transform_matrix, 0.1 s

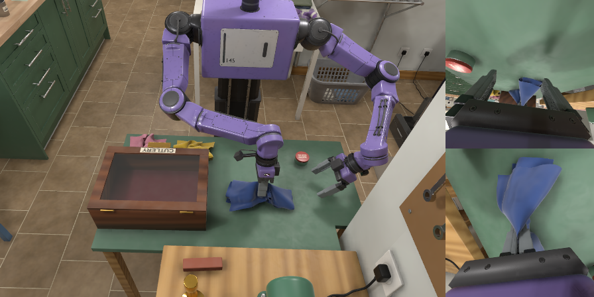R 539 51 61, 25 0 -97, -97 1 -25, 7. L 489 261 52, 0 -64 -76, 100 -1 0, 94. Base. Camera 1150 -117 931, -68 3 -73, 0 100 4
right matrix: -0.006 -0.969 0.247 0.539 -1.000 0.006 0.000 0.051 -0.001 -0.247 -0.969 0.061; gripper: 0.007
left matrix: 0.006 1.000 -0.002 0.489 0.764 -0.006 -0.645 0.261 -0.645 0.002 -0.764 0.052; gripper: 0.094
base: 0.000 0.000 0.000

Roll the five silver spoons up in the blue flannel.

right matrix: -0.006 -0.917 0.399 0.546 -1.000 0.007 0.001 0.052 -0.003 -0.399 -0.917 0.062; gripper: 0.005
left matrix: 0.006 1.000 -0.002 0.489 0.765 -0.006 -0.645 0.261 -0.645 0.002 -0.765 0.052
base: 0.000 0.000 0.001
